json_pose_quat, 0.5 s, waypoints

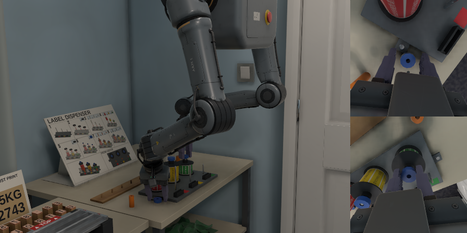R 311 -217 872, -1 0 -100, -34 -94 0, 29. L 250 84 801, 12 -32 -94, -94 -34 0, 47. Base. Camera -547 1247 1347, 52 -84 -18, -85 -52 -2
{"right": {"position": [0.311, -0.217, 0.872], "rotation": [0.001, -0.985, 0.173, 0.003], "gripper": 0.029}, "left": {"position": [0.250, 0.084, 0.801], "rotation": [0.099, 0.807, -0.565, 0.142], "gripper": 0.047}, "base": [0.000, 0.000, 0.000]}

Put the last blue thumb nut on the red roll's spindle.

{"right": {"position": [0.312, -0.217, 0.870], "rotation": [0.001, -0.985, 0.173, 0.002], "gripper": 0.000}, "left": {"position": [0.250, 0.084, 0.804], "gripper": 0.000}}
